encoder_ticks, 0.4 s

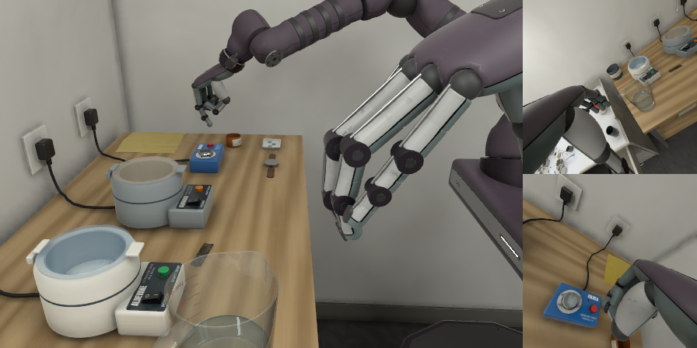R joints 12 44 25 79 -74 42 58, 792 -245 926, 0 0 -100, 97 -23 0, 0, tips 22 46 89, 15 46 142, 6 35 80, -9 32 70, -22 32 63. L joints -69 -30 -64 94 -47 62 0, 489 534 1118, 0 0 -100, -100 0 0, 114, tips 15 24 137, 21 -109 141, 4 -109 141, -13 -110 136, -28 -111 118. Torso joints 448. Camera 598 791 1259, 6 -91 -42, -100 -6 0
2189,2552,2332,2945,1209,2528,2706,0,22,46,89,15,46,142,6,35,80,-9,32,70,-22,32,63,1267,1707,1315,3121,1509,2756,2048,114,15,24,137,21,-109,141,4,-109,141,-13,-110,136,-28,-111,118,448

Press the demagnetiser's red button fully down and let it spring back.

2194,2465,2387,2982,1262,2597,2672,0,22,46,89,16,43,140,6,35,80,-9,32,70,-22,32,63,1266,1707,1315,3120,1509,2756,2048,114,15,24,137,21,-109,141,4,-109,141,-13,-110,136,-28,-111,118,448
